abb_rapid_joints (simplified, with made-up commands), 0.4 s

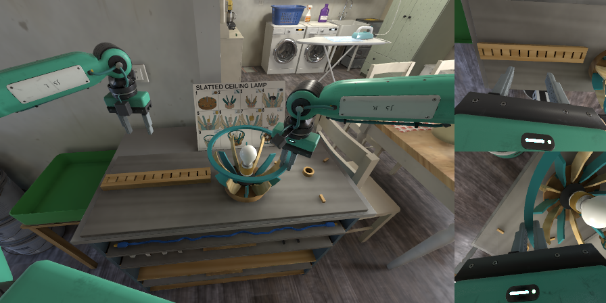R joints 112 23 -111 102 -72 75 92, 552 -54 199, 0 0 -100, 33 94 0, 11. L joints 111 68 -102 104 -81 95 -133, 545 416 249, -1 0 -100, 20 -98 0, 58. Torso joints 666. Base. Head 14 42. Camera 137 22 603, 72 18 -68, 24 -97 0
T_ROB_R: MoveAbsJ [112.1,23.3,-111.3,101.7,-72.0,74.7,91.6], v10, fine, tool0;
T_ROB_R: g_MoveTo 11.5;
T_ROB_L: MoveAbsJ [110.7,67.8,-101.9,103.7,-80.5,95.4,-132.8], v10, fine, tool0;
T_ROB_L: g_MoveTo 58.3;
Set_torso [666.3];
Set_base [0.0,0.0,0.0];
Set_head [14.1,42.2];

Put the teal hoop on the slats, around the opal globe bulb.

T_ROB_R: MoveAbsJ [111.0,23.2,-112.0,101.9,-73.3,73.5,92.1], v40, fine, tool0;
T_ROB_R: g_MoveTo 0.0;
Set_base [0.0,-0.1,0.0];
